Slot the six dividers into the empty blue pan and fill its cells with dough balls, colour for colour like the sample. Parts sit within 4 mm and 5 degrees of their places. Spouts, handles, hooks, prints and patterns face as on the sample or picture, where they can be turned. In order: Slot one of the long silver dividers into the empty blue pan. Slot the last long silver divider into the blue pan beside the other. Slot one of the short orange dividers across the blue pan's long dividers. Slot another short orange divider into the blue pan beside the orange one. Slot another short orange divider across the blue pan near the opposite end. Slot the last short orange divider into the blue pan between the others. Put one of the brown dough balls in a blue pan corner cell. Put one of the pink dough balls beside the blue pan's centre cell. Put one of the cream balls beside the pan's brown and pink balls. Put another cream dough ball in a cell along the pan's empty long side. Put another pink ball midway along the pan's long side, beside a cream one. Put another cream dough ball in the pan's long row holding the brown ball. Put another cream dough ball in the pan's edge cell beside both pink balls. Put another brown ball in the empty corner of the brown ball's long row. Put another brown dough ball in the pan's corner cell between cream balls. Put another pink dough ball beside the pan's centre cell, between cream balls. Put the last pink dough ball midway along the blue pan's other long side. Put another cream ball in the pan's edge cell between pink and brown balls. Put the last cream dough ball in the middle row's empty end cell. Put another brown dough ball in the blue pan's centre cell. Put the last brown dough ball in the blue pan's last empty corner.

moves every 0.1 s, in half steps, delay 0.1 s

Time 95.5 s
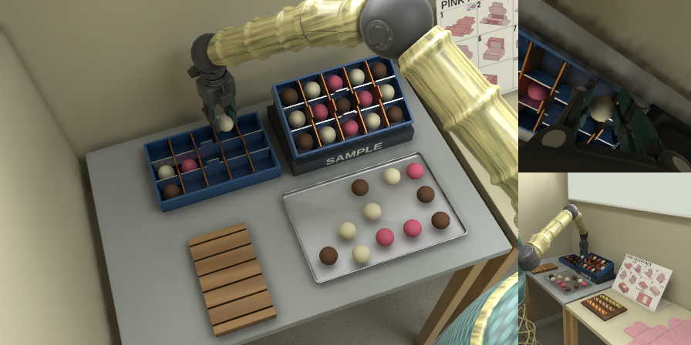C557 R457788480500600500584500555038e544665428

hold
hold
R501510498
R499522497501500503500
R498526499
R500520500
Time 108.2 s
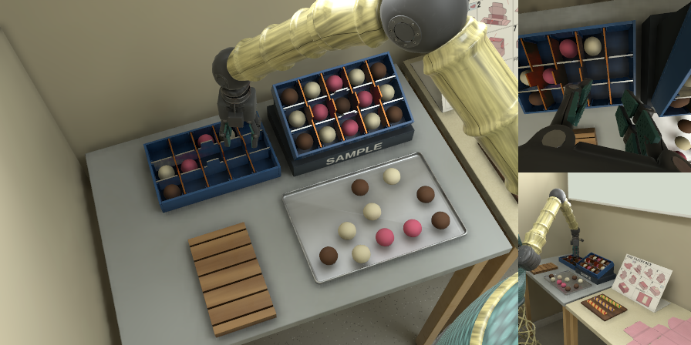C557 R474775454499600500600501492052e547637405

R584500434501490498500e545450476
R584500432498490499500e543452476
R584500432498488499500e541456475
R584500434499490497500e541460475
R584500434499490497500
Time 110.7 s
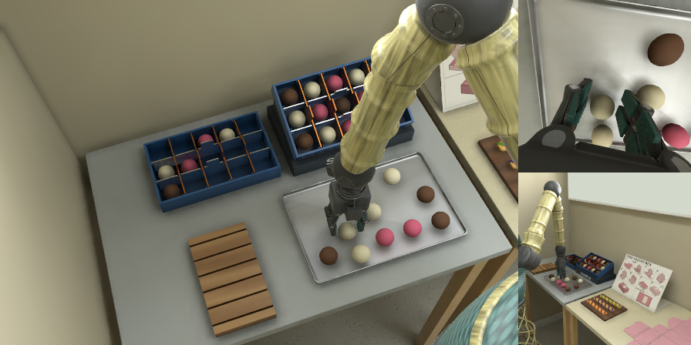C557 R531800408500600500599500514052e555624395

hold
R500502500
R500500500500500500486
hold
hold
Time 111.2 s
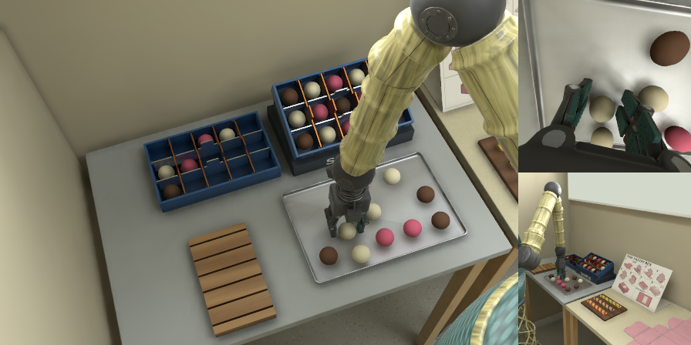C557 R531801408500600500599500514049e554626396

hold
R500498500
R500486500
R501472498500500500497
R498450499500500500496
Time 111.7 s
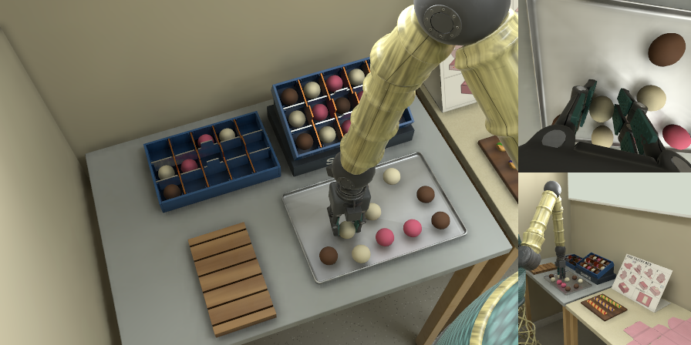C557 R531798408500600500599500514038e556623394

R489432507500500500510e557454480
R466434521
R441450536500500500490
R420472548500500500490
R409490555
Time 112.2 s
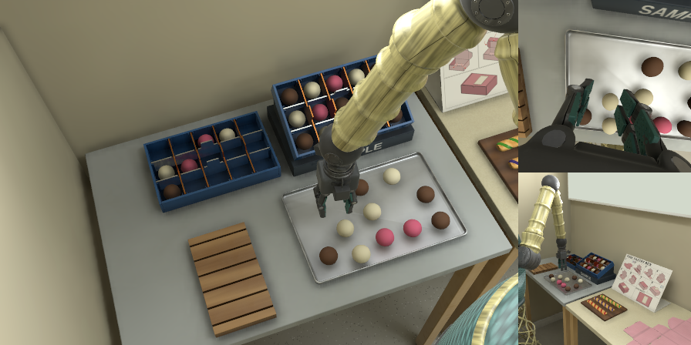C557 R522784414499600500599501514048e565616391

R406498559
R404500558e466538534
R405500556
R406500559
R414500553
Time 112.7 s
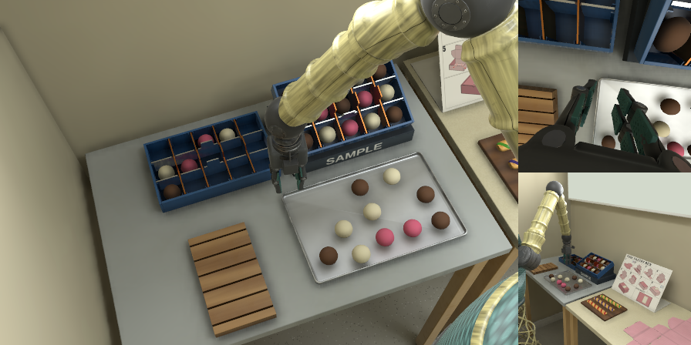C557 R496783430500600500599500514038e557625398

R451500529
R487500507
hold
R501498498500500500514
R501502490
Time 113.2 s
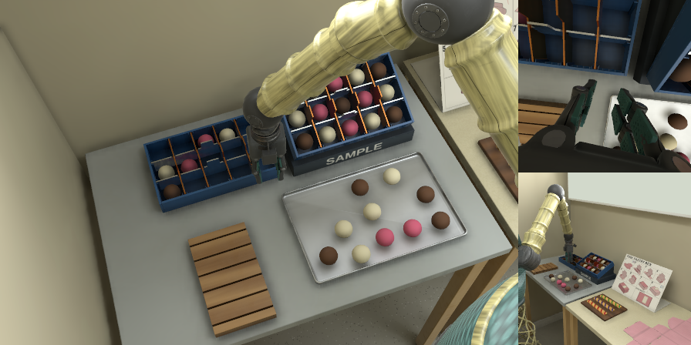C557 R487783436500600500599500514039e552630401

R505506476500502500500
R511510453500506500500
R515514431500510500500
R518518416500514500500
R519520405500516500500
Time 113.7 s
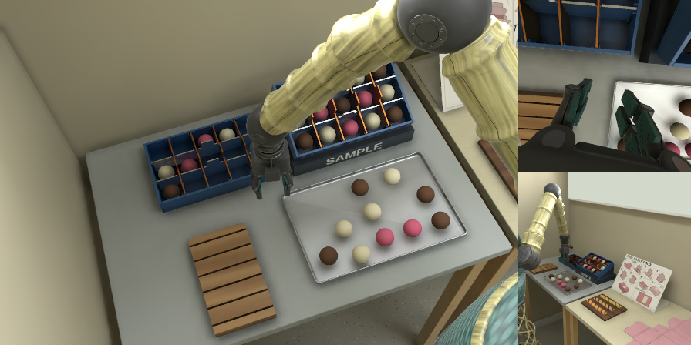C557 R489786424500600500600500508052e550629395

R520520408500514500500
R519518420500512500500
R514512443
R508508467500504500500
R502504486
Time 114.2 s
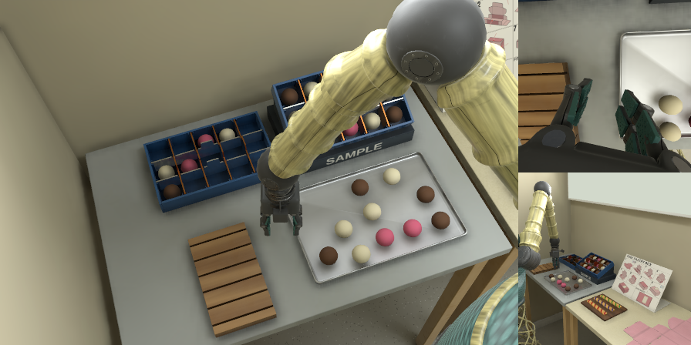C557 R494791403500600501600500498052e544626380

R501500496
hold
hold
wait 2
R501500498
hold
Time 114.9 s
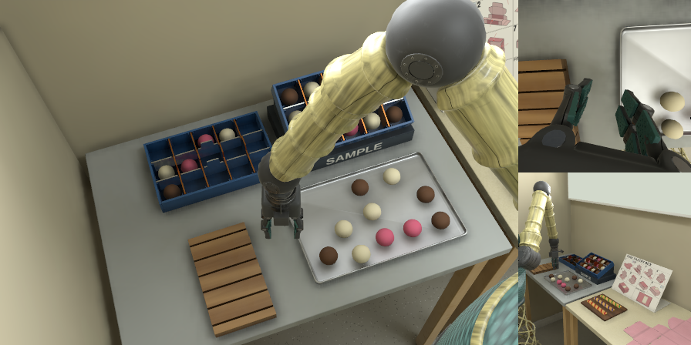C557 R494791402500600500600500497052e544626379

hold
R511500499500496500500
R523500499500490500500
R540500500499482502500
R554502502500474500500
R560502502500468500500
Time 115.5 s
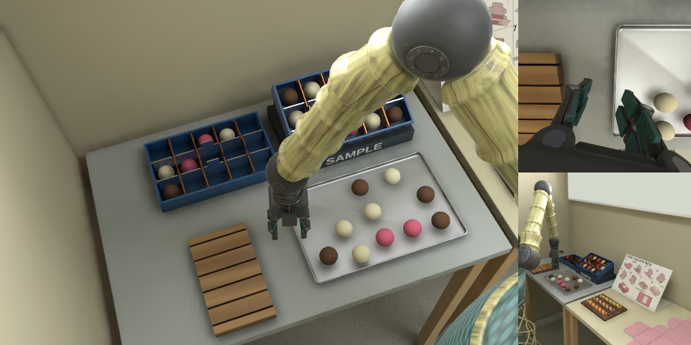C557 R501791402499600500600501507052e548623382

R559502500500466500500
R556502501500468500500
R556502501501468498500
R556502501501466498500
R556502501501466498500
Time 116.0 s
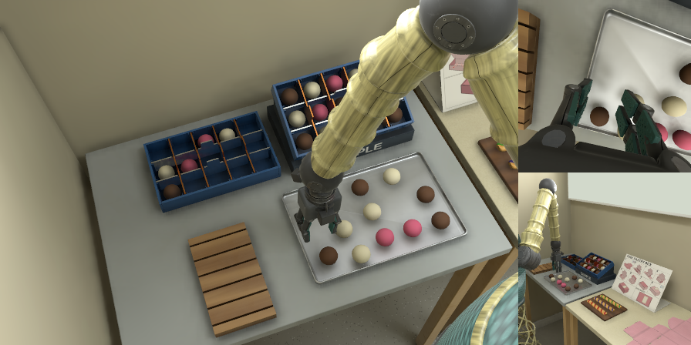C557 R517792402499600500592501539052e556620389

R558502501500468500500
R558502501500472500500
R544500501501480498500
R527500500501488498500
R513500498
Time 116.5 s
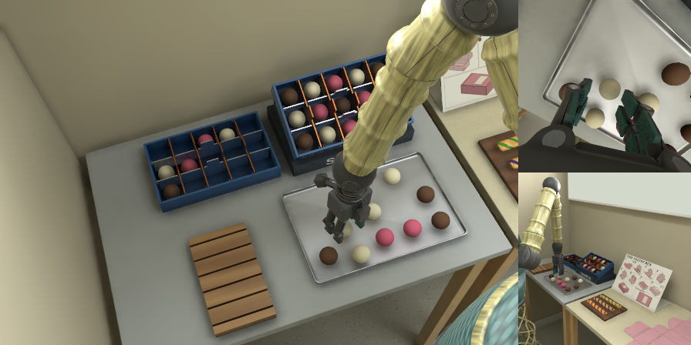C557 R531792403499600500579501561052e562618393

R504500499500498500500
R500500500
hold
R498502499
R500514500
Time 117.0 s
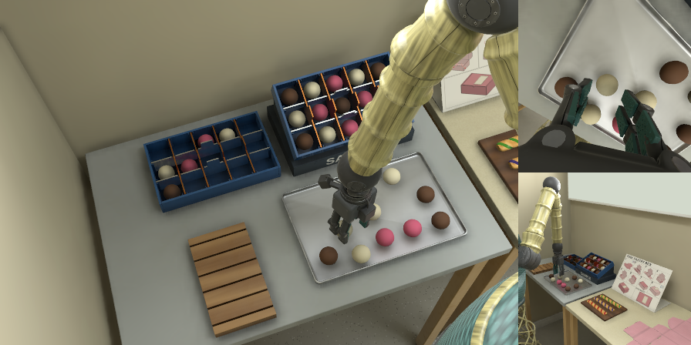C557 R532792403499600500578501562052e563618393

R499528502
R499536502
R498536499
R499526497
R500512500
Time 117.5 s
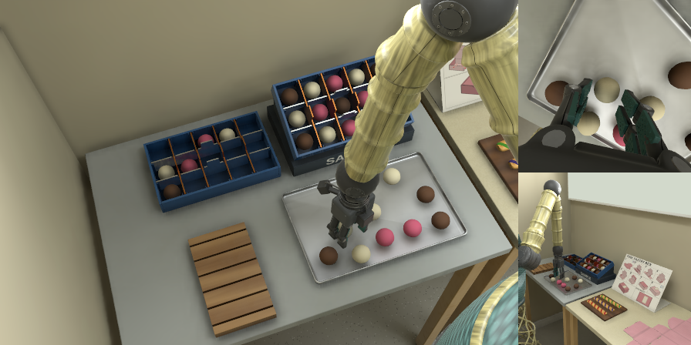C557 R532800403499600500578501562052e555624395

hold
hold
R501500498500500500485
hold
hold
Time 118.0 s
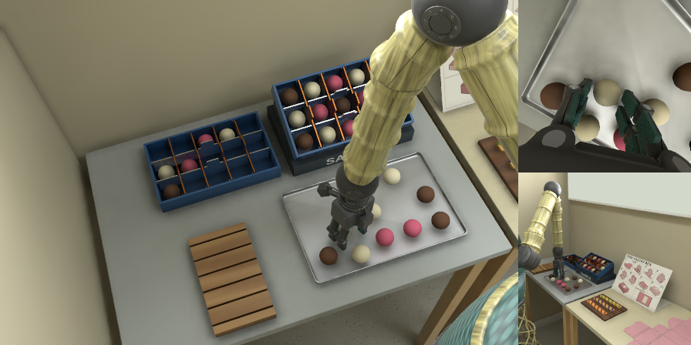C557 R532801403499600500578501562046e554625395

R500498500
R500496500
R500488500
R498476499
R498454499
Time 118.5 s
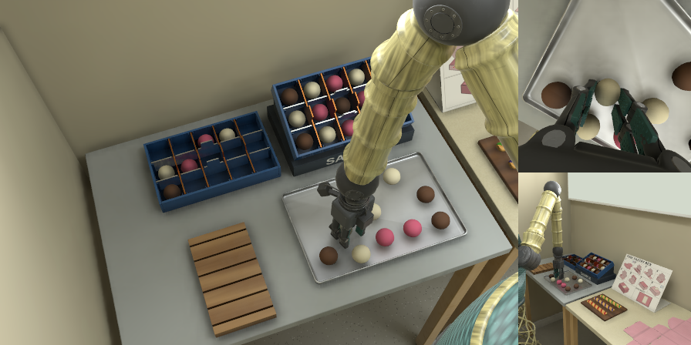C557 R532800403499600500578501562038e555624395

R492438504e564456495
R476436516e566464504
R456444532e551478512
R436464545e524500524
R420484555e497520535
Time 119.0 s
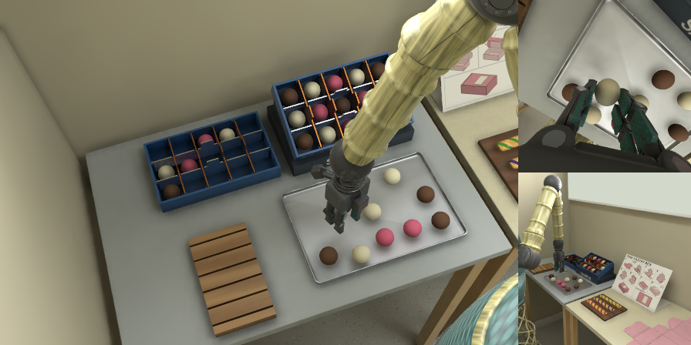C557 R527785406499600500578501562038e569615394

R414496559e482530536
R414500559e474534536
R413500557e472536535
R415500557e471538533
R414500559e470540530
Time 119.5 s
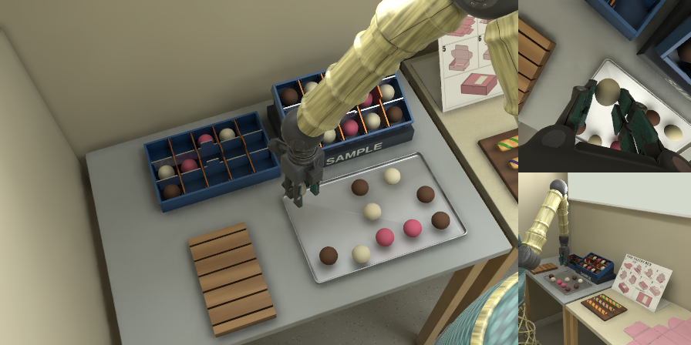C557 R504783422500600499578500562038e565623405

R414500559e468542528
R415500557e466546527
R416500555e466548527
R426508550
R441516542
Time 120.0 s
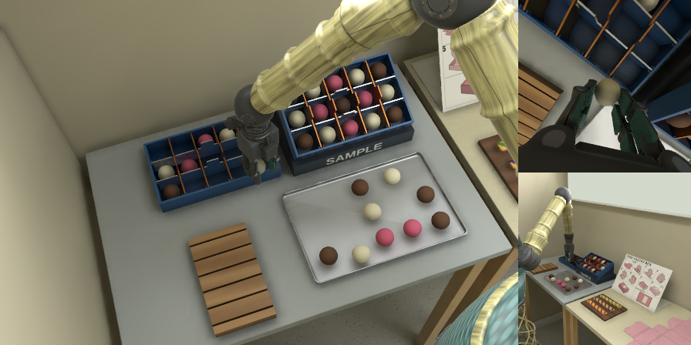C557 R478783440500600499578501562038e554639414

R463520526
R484520510
R497514501
hold
hold
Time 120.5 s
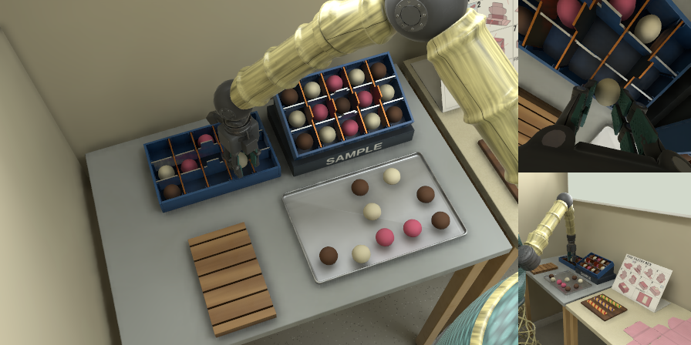C557 R471788445499600500578501562038e550644416

R499510497
R497520497500502500500
R496522499
R498520499
R500512500
